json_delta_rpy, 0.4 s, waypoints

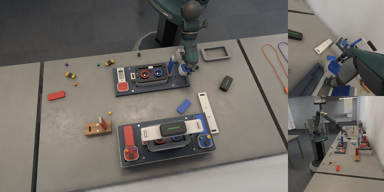R 355 453 135, 7 -2 -100, 49 87 1, 42, tips 15 8 124, 15 85 125, 6 45 63. Base. Camera 806 658 826, -27 -28 -92, -77 64 3

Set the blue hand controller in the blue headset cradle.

{"arm": {"position": {"x": -3.2, "y": 1.5, "z": -75.3}, "rotation": {"roll": 0.0, "pitch": 0.1, "yaw": 0.2}, "grip": 0.28, "thumb": {"thumb_x": 0.9, "thumb_y": 21.2, "thumb_z": -2.1}, "index": {"index_x": 1.8, "index_y": -21.0, "index_z": -2.0}, "middle": {"middle_x": 0.0, "middle_y": 0.0, "middle_z": -0.1}}}
